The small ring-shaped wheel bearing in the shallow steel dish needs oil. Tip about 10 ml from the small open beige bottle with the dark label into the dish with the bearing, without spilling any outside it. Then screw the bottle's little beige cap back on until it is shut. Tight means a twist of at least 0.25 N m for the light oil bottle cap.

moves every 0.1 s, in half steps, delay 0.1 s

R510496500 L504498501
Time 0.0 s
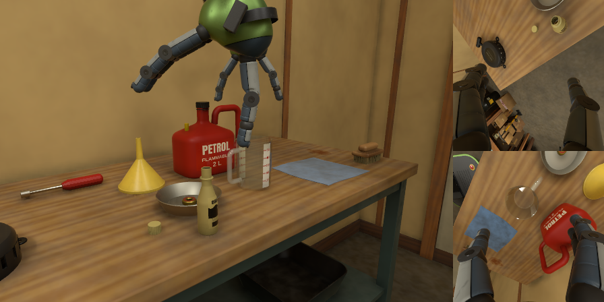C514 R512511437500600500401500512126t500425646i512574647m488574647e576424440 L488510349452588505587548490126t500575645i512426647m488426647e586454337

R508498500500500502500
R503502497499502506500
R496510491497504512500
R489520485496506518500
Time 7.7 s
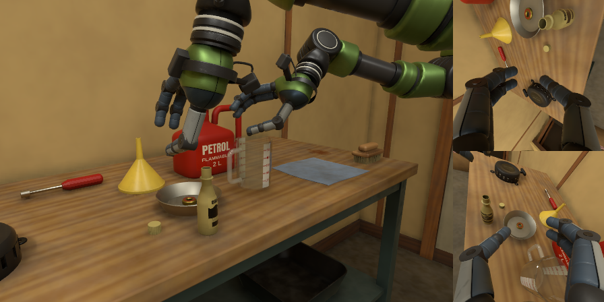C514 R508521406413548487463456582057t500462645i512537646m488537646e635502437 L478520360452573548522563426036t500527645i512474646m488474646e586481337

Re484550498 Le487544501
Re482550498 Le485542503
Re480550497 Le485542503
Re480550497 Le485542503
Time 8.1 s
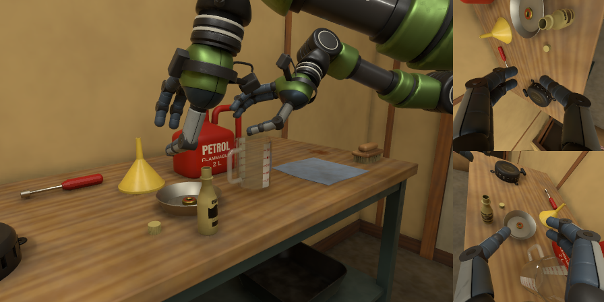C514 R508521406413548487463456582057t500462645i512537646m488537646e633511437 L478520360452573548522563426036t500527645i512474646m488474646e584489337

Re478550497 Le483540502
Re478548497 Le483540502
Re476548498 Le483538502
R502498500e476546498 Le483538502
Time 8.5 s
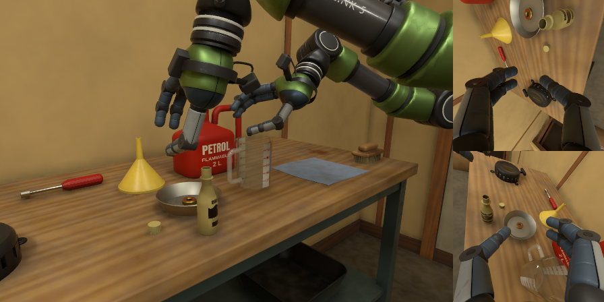C514 R508521406413548487463456582057t500462645i512537646m488537646e630519436 L478520360452573548522563426036t500527645i512474646m488474646e582496337

Re476546498 Le483536502
Re476540498 Le483532502
Re478534497 Le485526503
Re482528498 Le487522501
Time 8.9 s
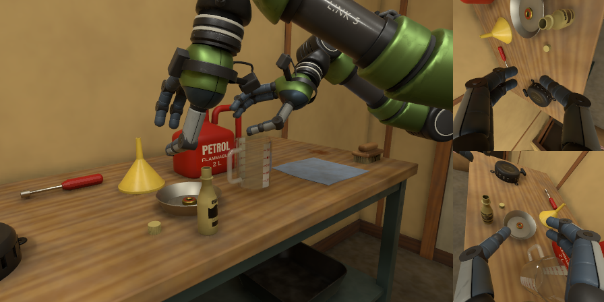C514 R508521406413548487463456582057t500462645i512537646m488537646e627527436 L478520360452573548522563426036t500527645i512474646m488474646e580503338

R502500500e484524498 L502500500e489518502
Re486520499 Le491514502
hold
R502500500e490512500 Le494508501
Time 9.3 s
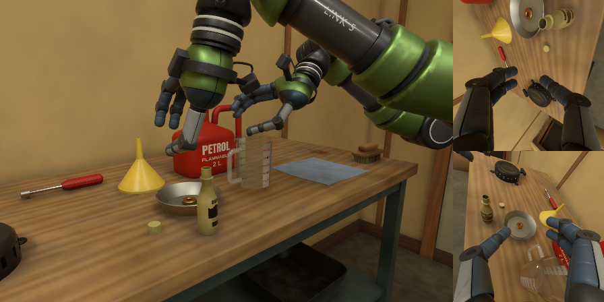C514 R508521406413548487463456582057t500462645i512537646m488537646e624531436 L478520360452573548522563426036t500527645i512474646m488474646e578506338

L504500499
hold
hold
L502498500
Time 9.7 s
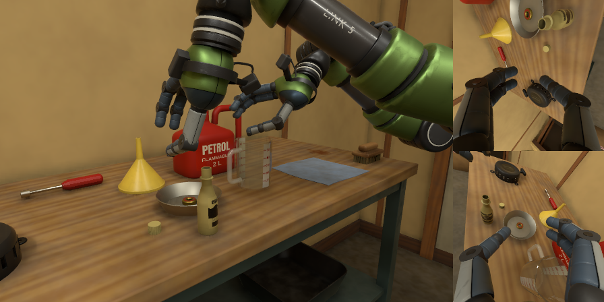C514 R508522406413548487463456582057t500462645i512537646m488537646e623533436 L478520359452573548522563426036t500527645i512474646m488474646e577508338

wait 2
R503506495496500501500 L499506504497506503500
R503512488491500502500 L497514505495512505500
R501524478486502507500 L491528510490522508500
R500534467479502510500 L487538513485530511500
R497542458477504511500 L484546517483538512500
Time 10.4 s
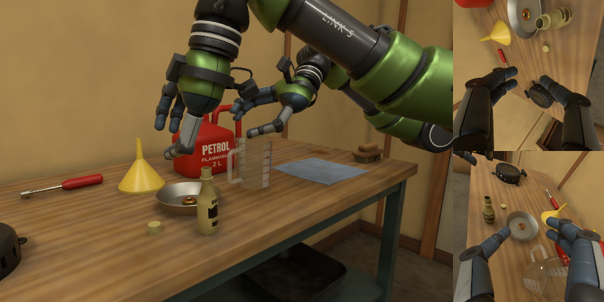C514 R508523404413547485464458584057t500462645i512537646m488537646e625533436 L477522360453574549517562423036t500527645i512474646m488474646e578508338

R496546454475504511500 L483548519482542514500
R497548450473506510500 L483548519480542514500
R497550450473508510500 L486548517480542516500
R497550450473510510500 L486548517478542515500
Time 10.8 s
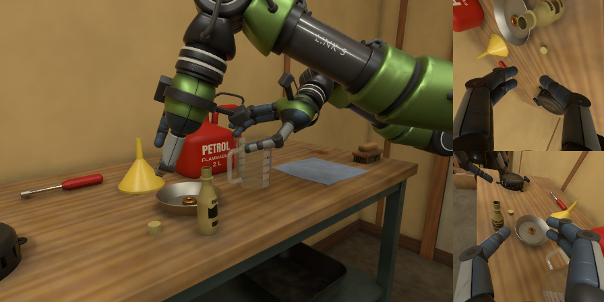C514 R507530397410539482468468589057t500462645i512537646m488537646e631536435 L474530363459575552494554416036t500527645i512474646m488474646e578509339

R498550448473512508500 L486548517478542515500
R498550448473514508500 L483546519476542513500
R498550448476516507500 L483544519476542513500
R498552448476516505500 L483544519474542512500
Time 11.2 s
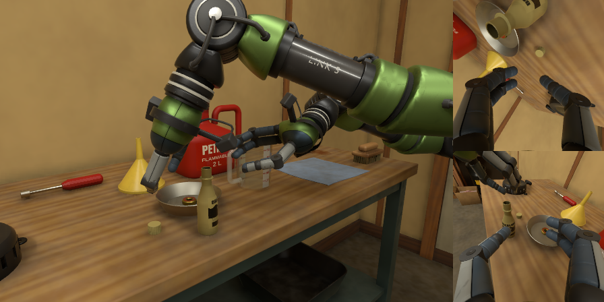C514 R506538389407533482474479594057t500462645i512537646m488537646e636537434 L472537366465578551473544414036t500527645i512474646m488474646e579509340

R496550448478518505500 L486544517474542514500
R498550448479518503500 L486542517476540513500
R497546450481520504500 L488540518476536513500
R499536459485516503500 L491532514481530510500
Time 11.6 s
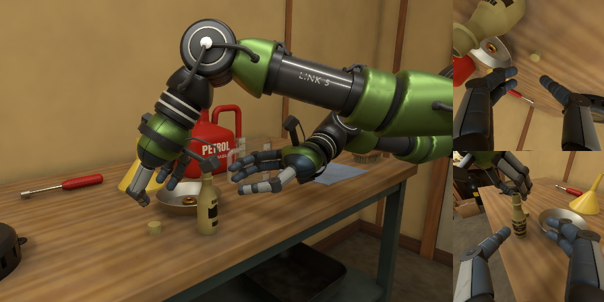C514 R505547380405528488486493599057t500462645i512537646m488537646e638538432 L468546369472584547447528420036t500527645i512474646m488474646e578508342

R501526471489512502500 L493522511486522509500
R502514484 L497512505
hold
hold
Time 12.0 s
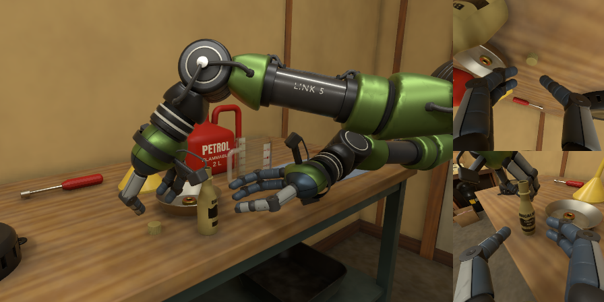C514 R505552374404526494494500600057t500462645i512537646m488537646e637537429 L467551371475587543435518426036t500527645i512474646m488474646e577507344

hold
hold
R496500499 L501504502
R486502499 L499510506
R472506496 L496522509
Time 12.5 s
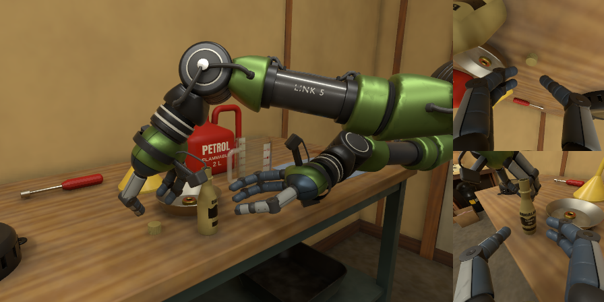C514 R504553374404526494494500600057t500462645i512537646m488537646e637537429 L467551371474587543434517426036t500527645i512474646m488474646e578507344

R460510495 L493532511
R456510496 L496540509
R455512498 L498540508
R461508499 L501532504
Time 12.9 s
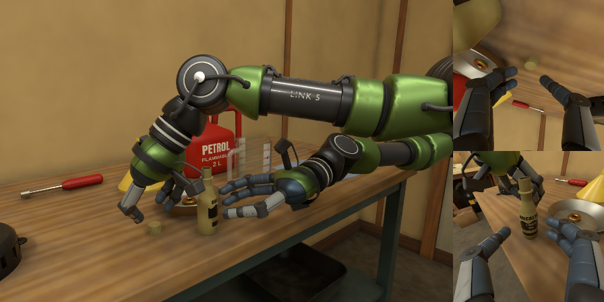C514 R499554373404526494494500600057t500462645i512537646m488537646e631535427 L465556372475587543434517427036t500527645i512474646m488474646e576505344

R469506499 L503524503
R480504499 L502516500
R488502499 L504510501
hold
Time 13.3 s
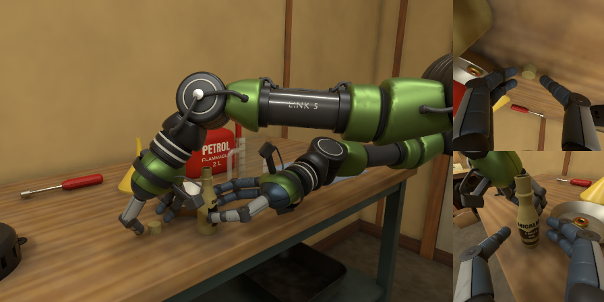C514 R493556373404526494494500600057t500462645i512537646m488537646e626533426 L465561373475587543434517426036t500527645i512474646m488474646e576505345

hold
hold
R500498500 L502500500
hold
R498498500
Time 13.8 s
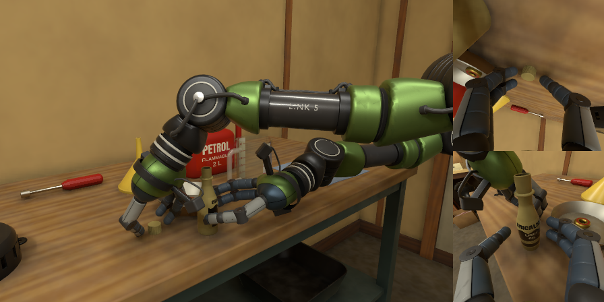C514 R492556373404526494494500600057t500462645i512537646m488537646e625532425 L465562373474587543434517426036t500527645i512474646m488474646e576505345

R498498501
Lt500501501
hold
hold
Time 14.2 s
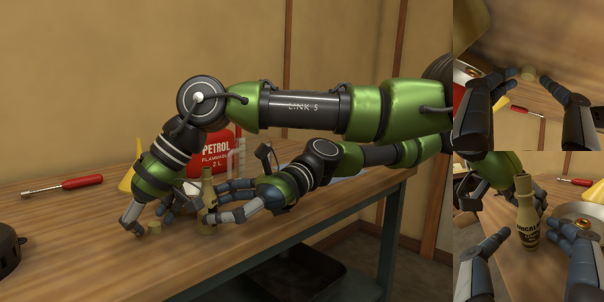C514 R491556373404526494494500600057t500462645i512537646m488537646e624532425 L465562373474587543434517426035t500527645i512474646m488474646e576505345

hold
Rt500504500i500496500m500496500 Lt500496500i500504500m500504500
Rt500505500i500495500m500495500 Lt500495500i500510500m500510500
Rt500505500 L501500502t500495500i500510500m500510500
Rt500505500i500495500m500495500 Lt500495500i500505500m500505500
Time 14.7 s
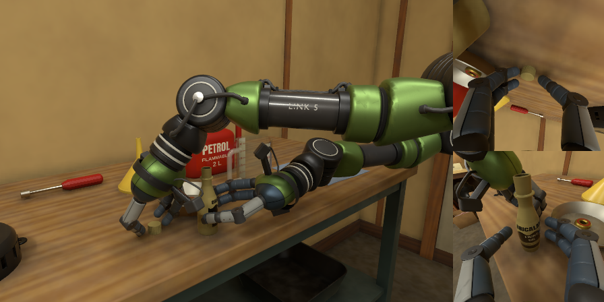C514 R491556373404526494494500600051t500465645i512533646m488533646e624532425 L465562373474587543434517426027t500523646i512479647m488479647e576505345

Rt500505500i500495500m500495500 Lt500495500i500503500m500503500
Rt500505500i500495500m500495500 Lt500497500i500501500m500501500
Rt500505500i500495500m500495500 Lt500496499i500504499m500504499
Rt500505500i500495500m500495500 Lt500494497i500507498m500506498
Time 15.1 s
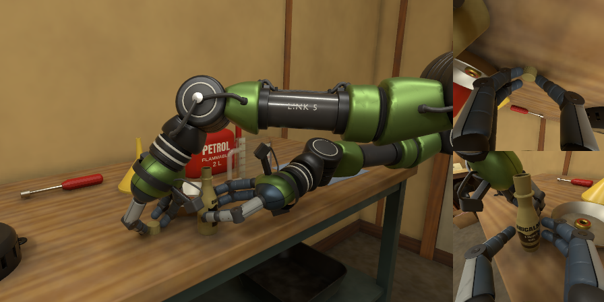C514 R491556373404526494494500600042t500470645i512529646m488529646e624532425 L465562373474587543434517426019t500519646i512483647m488484647e576505345

Rt500505500i500496500m500496500 Lt500495498i500506498m500504499
Rt500505500i500496500m500496500 Lt500497499
Rt500502500i500495500m500495500
Rt500504498i500497499m500497499 Lt500498500
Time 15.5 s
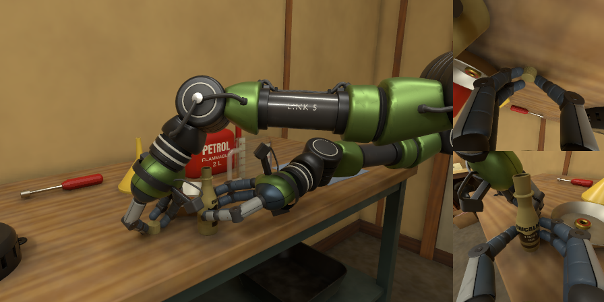C514 R491556373404526494494500600032t500475646i512524647m488525647e624532425 L465562373474587543434517426015t500517645i512484647m488488645e576505345

Rt500513495i500491497m500490497 Li500505499
Rt500522491i500485495m500485495
Rt500523491i500483494m500483494 Lt500498499i500504499
Ri500482494m500482494 Lm500499500
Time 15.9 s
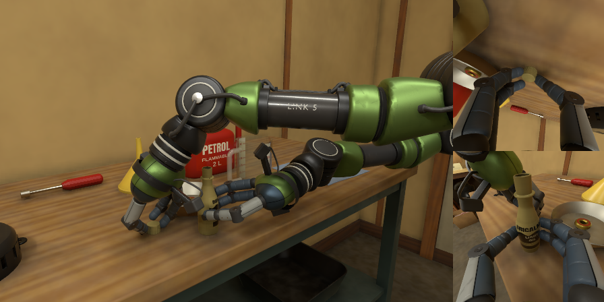C514 R491556373404526494494500600029t500477644i512523646m488523646e624532425 L465562373474587543434517426015t500518645i512484647m488488645e576505345

hold
hold
Rt500511497i500491498m500491498
Rt500501500i500499500m500499500
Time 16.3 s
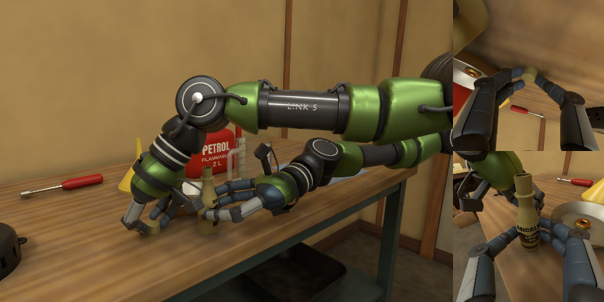C514 R491556373404526494494500600029t500478644i512523646m488523646e624532425 L465562373474587543434517426016t500518645i512484647m488487645e576505345

Rt500499500i500501500m500501500
Rt500497500i500503500m500503500
Rt500497500i500504500m500504500
Rt500493500i500507500m500507500
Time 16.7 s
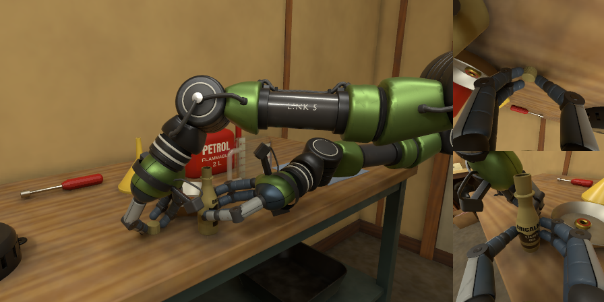C514 R491556373404526494494500600033t500475645i512525647m488525647e624532425 L465562373474587543434517426016t500518645i512484647m488487645e576505345

Rt500493501
Ri500504500m500504500
hold
hold
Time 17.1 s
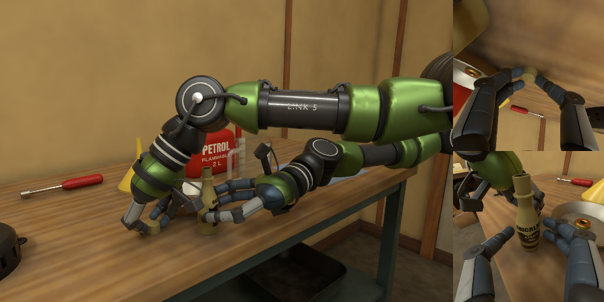C514 R491556373404526494494500600047t500468645i512532647m488532647e624532425 L465562373474587543434517426016t500518645i512484647m488487645e576505345

Rt500499500
hold
hold
R504496499
R508496500
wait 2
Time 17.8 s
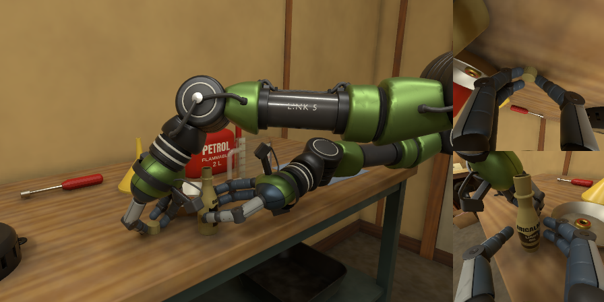C514 R491556373404526494494500600048t500467646i512532647m488532647e624532425 L465562373474587543434517426016t500518645i512484647m488487645e576505345

hold
hold
Rt500505500i500495500m500495500
hold
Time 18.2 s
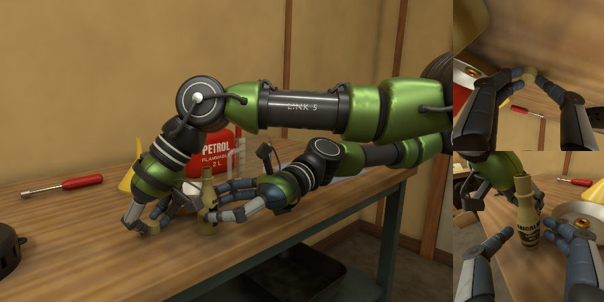C514 R492556373404526494494500600048t500467646i512532647m488532647e625532425 L465562373474587543434517426016t500518645i512484647m488487645e576505345

Rt500505500i500495500m500495500
Rt500505500i500495500m500495500
Rt500505500i500495500m500495500
Rt500505500i500495500m500495500
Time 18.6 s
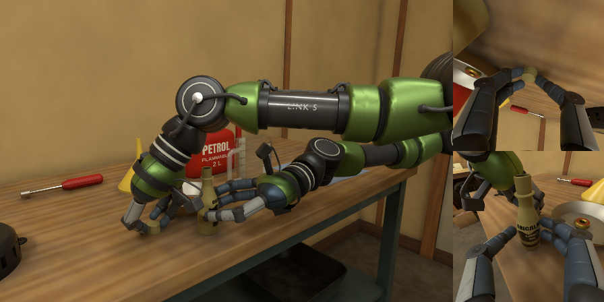C514 R492556373404526494494500600037t500472646i512527647m488527647e625532425 L465562373474587543434517426016t500518645i512484647m488487645e576505345

Rt500505500i500495500m500495500
Rt500504499i500497499m500497499
Rt500513495i500490497m500490497
Rt500521491i500484494m500484494
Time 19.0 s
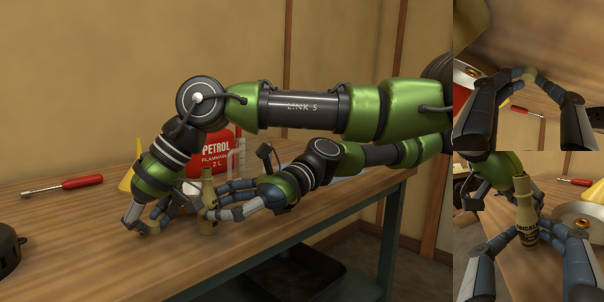C514 R492556373404526494494500600031t500475646i512524647m488524647e625532425 L465562373474587543434517426016t500518645i512484647m488487645e576505345

Rt500523490i500482493m500481493
Ri500481493
hold
Rm500481493
